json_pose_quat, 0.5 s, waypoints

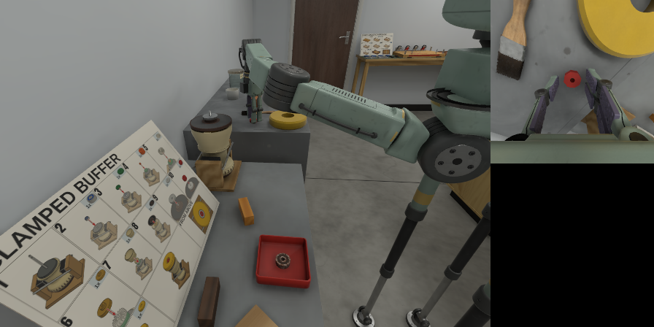R 625 -487 132, 0 1 -100, -48 88 0, 47. Camera 620 438 470, 4 -85 -52, -100 -3 -4
{"arm": {"position": [0.625, -0.487, 0.132], "rotation": [0.001, -0.247, 0.969, 0.003], "gripper": 0.047}}

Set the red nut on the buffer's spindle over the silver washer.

{"arm": {"position": [0.626, -0.487, 0.122], "gripper": 0.007}}
